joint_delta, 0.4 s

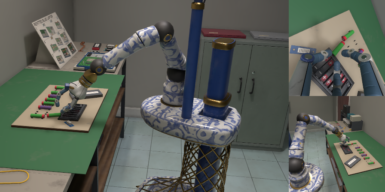R joints -96 38 -47 100 28 16 78, 412 508 63, 53 37 -76, 73 -65 20, 28, tips 0 -22 147, 19 11 146, -19 11 146. Torso joints 503. Base. Camera -529 1634 712, 40 -84 -37, -89 -45 5

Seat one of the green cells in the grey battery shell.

R575575510330464660469504t500499500i502501500m498501500 B500500500
